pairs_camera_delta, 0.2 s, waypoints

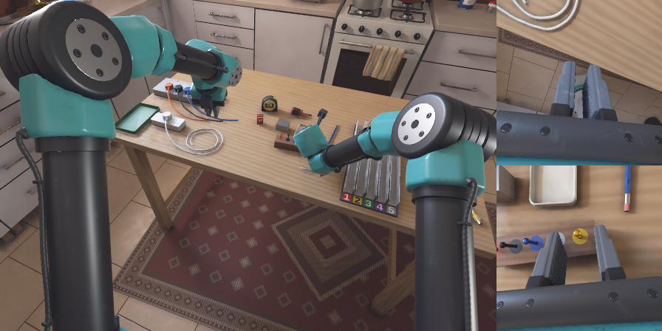R 228 -85 976, 22 -5 97, 95 22 -21, 34. L -111 -174 836, 4 50 87, 99 12 -11, 13. Camera 702, 0 -69 -72

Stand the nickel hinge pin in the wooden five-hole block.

R: position x=-6 y=+4 z=-20 rotation rx=-1.8 ry=+1.5 rz=+4.5 | L: position x=+0 y=+0 z=+0 rotation rx=+0.4 ry=-0.4 rz=-0.1 grip=+1
